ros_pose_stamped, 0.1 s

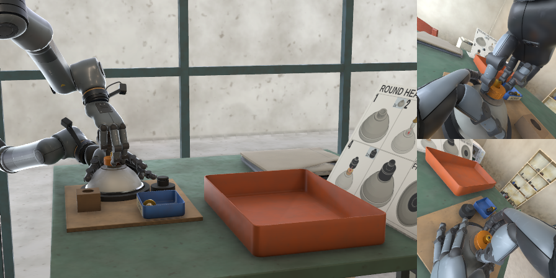R 538 -104 97, 0 0 -100, 40 -92 0, 43, tips 17 15 124, 26 75 125, 6 74 125, -14 43 56. L 537 -104 51, 11 -91 -40, -99 -7 -9, 96, tips 21 16 121, 31 -120 117, 6 -109 123, -22 -144 97. Base. Camera 590 -1480 388, 13 98 -18, 99 -13 -1
right_pose: {position: {x: 0.5375, y: -0.1045, z: 0.0974}, orientation: {x: -0.979, y: -0.205, z: -0.001, w: 0.000}}
right_gripper: {position: 0.0427}
right_thumb: {thumb_x: 0.0172, thumb_y: 0.0152, thumb_z: 0.1237}
right_index: {index_x: 0.0261, index_y: 0.0748, index_z: 0.1248}
right_middle: {middle_x: 0.0056, middle_y: 0.0740, middle_z: 0.1253}
right_ring: {ring_x: -0.0136, ring_y: 0.0430, ring_z: 0.0564}
left_pose: {position: {x: 0.5371, y: -0.1037, z: 0.0506}, orientation: {x: 0.598, y: -0.588, z: 0.425, w: 0.342}}
left_gripper: {position: 0.0960}
left_thumb: {thumb_x: 0.0210, thumb_y: 0.0161, thumb_z: 0.1207}
left_index: {index_x: 0.0305, index_y: -0.1197, index_z: 0.1169}
left_middle: {middle_x: 0.0056, middle_y: -0.1092, middle_z: 0.1233}
left_ring: {ring_x: -0.0219, ring_y: -0.1441, ring_z: 0.0971}
base: {forward: 0.0000, left: 0.0000, turn_left: 0.000}

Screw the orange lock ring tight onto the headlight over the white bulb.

right_pose: {position: {x: 0.5376, y: -0.1035, z: 0.0963}, orientation: {x: -0.973, y: -0.230, z: 0.003, w: 0.002}}
right_gripper: {position: 0.0478}
right_thumb: {thumb_x: 0.0172, thumb_y: 0.0112, thumb_z: 0.1237}
right_index: {index_x: 0.0261, index_y: 0.0778, index_z: 0.1248}
right_middle: {middle_x: 0.0056, middle_y: 0.0770, middle_z: 0.1253}
right_ring: {ring_x: -0.0135, ring_y: 0.0430, ring_z: 0.0563}
left_pose: {position: {x: 0.5380, y: -0.1029, z: 0.0435}, orientation: {x: 0.603, y: -0.585, z: 0.419, w: 0.345}}
left_thumb: {thumb_x: 0.0175, thumb_y: 0.0060, thumb_z: 0.1240}
left_index: {index_x: 0.0307, index_y: -0.1198, index_z: 0.1170}
left_middle: {middle_x: 0.0056, middle_y: -0.0961, middle_z: 0.1253}
left_ring: {ring_x: -0.0222, ring_y: -0.1438, ring_z: 0.0973}
